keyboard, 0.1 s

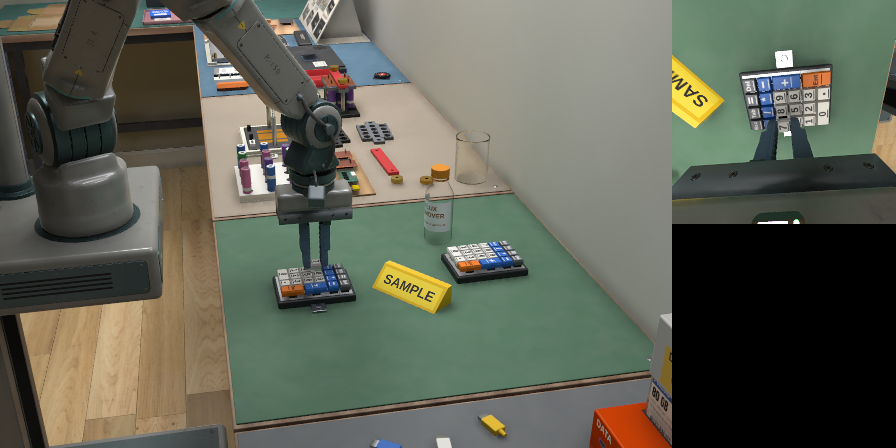R -44 607 1120, -1 100 0, -99 -1 -17, 16. Base. Camera 652, -1 44 90, 100 2 0

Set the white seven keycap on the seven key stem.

> d1 f1 w1 x5
